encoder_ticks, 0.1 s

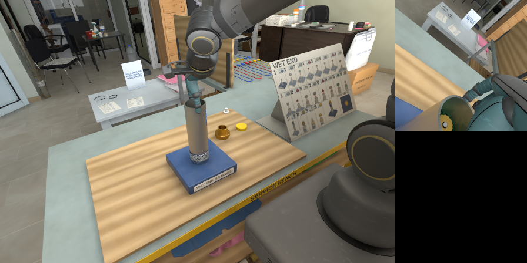R joints 12 -2 40 118 -36 42 68, 443 135 1022, -2 0 -100, 96 -29 -2, 35, tips 11 9 105, 13 74 105, 6 38 52. Torso joints 540. Base. Camera -7 364 1273, 74 -38 -56, -50 -86 -7
2180,2028,2498,3395,1633,2528,2824,35,11,9,105,13,74,105,6,38,52,540,0,0,2048

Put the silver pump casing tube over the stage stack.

2151,2199,2592,3255,1481,2870,3273,20,15,25,103,14,54,104,6,38,52,540,0,0,2048
